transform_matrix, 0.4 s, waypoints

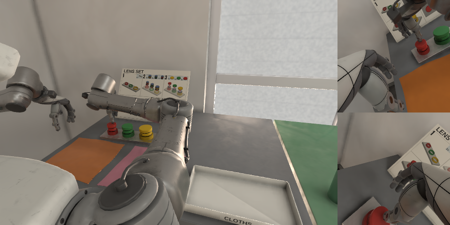R 742 105 944, 8 2 -100, 97 22 8, 54, tips 13 15 135, 26 86 136, 7 86 135, -11 44 71. L 566 233 990, 0 0 -100, -100 0 0, 60, tips 12 -13 134, 26 -89 136, 7 -89 135, -11 -43 71. Base. Camera -78 -308 1338, 91 14 -40, 15 -99 -2
right matrix: -0.218 0.973 0.078 0.742 0.976 0.218 0.019 0.105 0.001 0.081 -0.997 0.944; gripper: 0.054; thumb: 0.013 0.015 0.135; index: 0.026 0.086 0.136; middle: 0.007 0.086 0.135; ring: -0.011 0.044 0.071
left matrix: 0.000 -1.000 0.001 0.566 -1.000 0.000 0.000 0.233 0.000 -0.001 -1.000 0.990; gripper: 0.060; thumb: 0.012 -0.013 0.134; index: 0.026 -0.089 0.136; middle: 0.007 -0.089 0.135; ring: -0.011 -0.043 0.071
base: 0.000 0.000 0.000

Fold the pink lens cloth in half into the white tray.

right matrix: -0.216 0.971 0.098 0.741 0.976 0.214 0.024 0.104 0.002 0.101 -0.995 0.955; gripper: 0.053; thumb: 0.013 0.017 0.134; middle: 0.007 0.085 0.135; ring: -0.011 0.044 0.070
left matrix: 0.000 -1.000 0.002 0.565 -1.000 0.000 0.000 0.233 0.000 -0.002 -1.000 0.991; thumb: 0.012 -0.012 0.134; middle: 0.007 -0.088 0.135
